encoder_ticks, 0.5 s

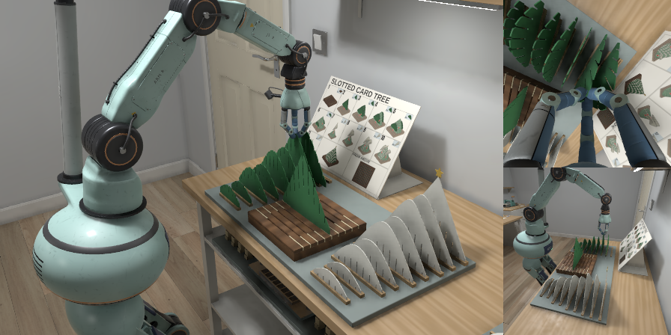R joints -5 30 85 0 57 5, 541 47 179, 0 1 -100, 100 0 0, 0, tips 0 -10 146, 6 4 146, -6 4 146. Torso joints 268. Base. Camera -307 -1213 797, 43 79 -43, 86 -50 -5
1994,2384,3014,2043,2700,2104,0,0,-10,146,6,4,146,-6,4,146,268,0,0,2048

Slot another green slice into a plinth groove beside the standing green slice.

1996,2318,2961,2044,2819,2101,24,0,14,131,-21,-12,123,20,-11,123,268,0,0,2048
